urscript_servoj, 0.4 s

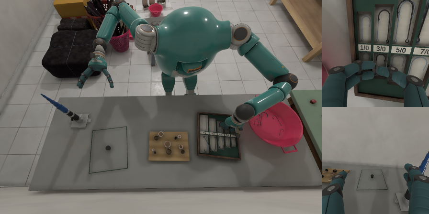R joints -56 27 65 144 156 -13 8, 266 -501 985, 99 -6 -14, -4 -99 12, 126, tips 0 -75 146, 12 74 147, -12 74 147. L joints 87 59 -56 110 75 -100 144, 487 186 760, 1 11 -99, -22 -97 -11, 4, tips 0 12 129, 12 -10 130, -12 -9 130. Torso joints 358. Base. Camera 700 -221 1567, -43 4 -90, 10 99 -1
servoj([-0.9796, 0.4790, 1.1377, 2.5075, 2.7213, -0.2344, 0.1338]) # right
rq_move(0) # right
set_thumb([0.000, -0.075, 0.146]) # right
set_index([0.012, 0.074, 0.147]) # right
set_middle([-0.012, 0.074, 0.147]) # right
servoj([1.5102, 1.0261, -0.9722, 1.9122, 1.3072, -1.7452, 2.5184]) # left
rq_move(247) # left
set_thumb([0.000, 0.012, 0.129]) # left
set_index([0.012, -0.010, 0.130]) # left
set_middle([-0.012, -0.009, 0.130]) # left
set_torso([0.358])
set_base([0.000, 0.000, 0.0000])

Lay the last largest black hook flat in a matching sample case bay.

servoj([1.5292, 1.0493, -0.9446, 1.9314, 1.3425, -1.7736, 2.5326]) # left
rq_move(244) # left
set_thumb([0.000, 0.011, 0.129]) # left
set_index([0.012, -0.011, 0.130]) # left
set_middle([-0.012, -0.010, 0.130]) # left
